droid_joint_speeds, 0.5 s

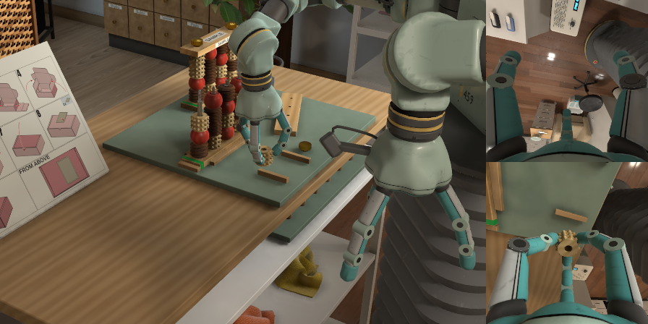R joints 89 58 -102 117 -121 100 83, 397 -295 92, -13 -1 -99, -56 83 6, 33, tips 0 -24 145, 22 13 145, -21 12 145. L joints -23 126 28 115 -87 92 -80, 390 358 310, 0 0 -100, 0 -100 0, 142, tips 0 82 147, 71 -41 147, -71 -41 147. Torso joints 430. Base. Camera 731 1064 826, -19 -86 -48, -98 19 3

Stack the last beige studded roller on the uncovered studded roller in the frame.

[0.44, -0.02, -0.09, -0.52, 0.11, 0.38, -0.82, 0.88, 0.000, 0.000, 0.000, 0.000, 0.000, 0.000, 0.000, 0.000, 0.000, 0.00, 0.00, 0.00, 0.00, 0.00, 0.00, 0.00, 0.00, 0.000, 0.000, 0.000, 0.000, 0.000, 0.000, 0.000, 0.000, 0.000, -0.001, 0.000, 0.000, 0.000]
